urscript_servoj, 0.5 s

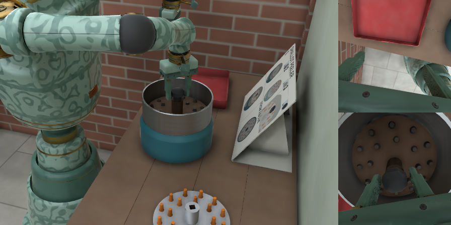R joints 101 -4 -110 86 -108 83 -65, 410 78 192, 0 0 -100, -78 -63 0, 54. L joints 10 113 -23 134 113 -71 58, 299 403 245, 0 0 -100, 1 -100 0, 110. Torso joints 341. Base. Camera 640 -906 803, -21 80 -56, 96 26 2
servoj([1.7613, -0.0722, -1.9208, 1.4937, -1.8807, 1.4551, -1.1375]) # right
rq_move(129) # right
servoj([0.1682, 1.9712, -0.4054, 2.3456, 1.9739, -1.2364, 1.0169]) # left
rq_move(0) # left
set_torso([0.341])
set_base([0.000, 0.000, 0.0000])

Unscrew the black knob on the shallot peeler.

servoj([1.6797, -0.0435, -1.8247, 1.4999, -2.0246, 1.5698, 0.0091]) # right
servoj([0.1702, 1.9729, -0.4062, 2.3458, 1.9759, -1.2362, 1.0155]) # left
